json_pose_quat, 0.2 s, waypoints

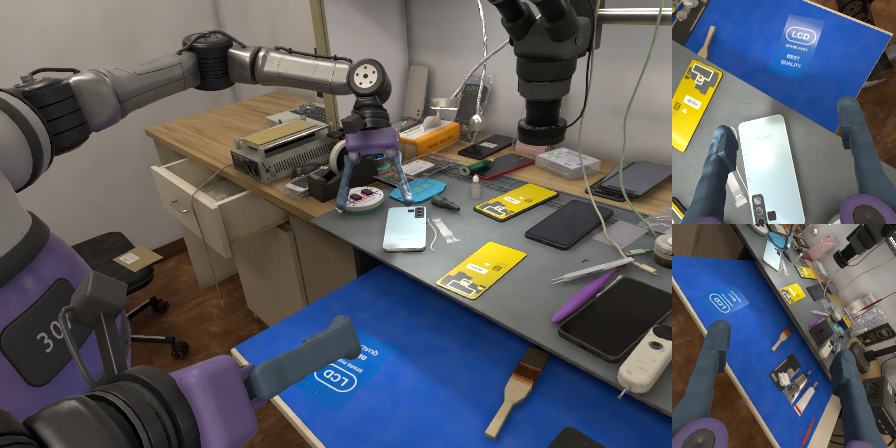R 473 -114 200, 30 86 -41, 90 -11 43, 100. L 501 376 89, -1 -57 -82, -100 3 -1, 100. Camera 585 -378 455, -18 87 -47, 98 13 -13
{"right": {"position": [0.473, -0.114, 0.200], "rotation": [0.197, -0.546, -0.638, -0.505], "gripper": 0.100}, "left": {"position": [0.501, 0.376, 0.089], "rotation": [0.211, 0.665, -0.684, 0.212], "gripper": 0.100}}

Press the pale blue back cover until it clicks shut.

{"right": {"position": [0.472, -0.114, 0.200]}, "left": {"position": [0.481, 0.357, 0.103], "rotation": [0.215, 0.664, -0.685, 0.212]}}
